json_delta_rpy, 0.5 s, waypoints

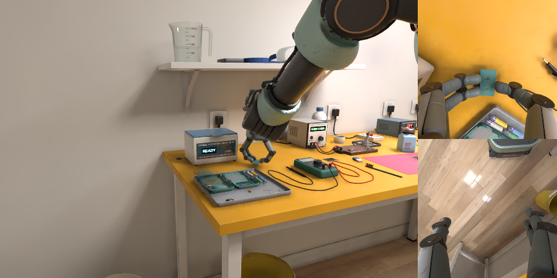R 545 -237 -6, 0 0 -100, 0 100 0, 126, tips 0 -75 146, 12 74 147, -12 74 147. L 559 504 17, 1 1 -100, -15 -99 -1, 20, tips 0 20 129, 12 -17 131, -12 -17 131. Camera -398 257 327, 89 41 -22, 42 -91 -1

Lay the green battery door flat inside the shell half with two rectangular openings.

{"right": {"position": {"x": -0.9, "y": 0.4, "z": 0.6}, "rotation": {"roll": 0.0, "pitch": -0.1, "yaw": 0.0}}, "left": {"position": {"x": -108.0, "y": 55.6, "z": 23.9}, "rotation": {"roll": 4.7, "pitch": -3.5, "yaw": -12.8}, "grip": 0.04, "thumb": {"thumb_x": 0.0, "thumb_y": -1.9, "thumb_z": -1.0}, "index": {"index_x": 0.0, "index_y": 2.4, "index_z": -1.4}, "middle": {"middle_x": 0.0, "middle_y": 2.4, "middle_z": -1.4}}}
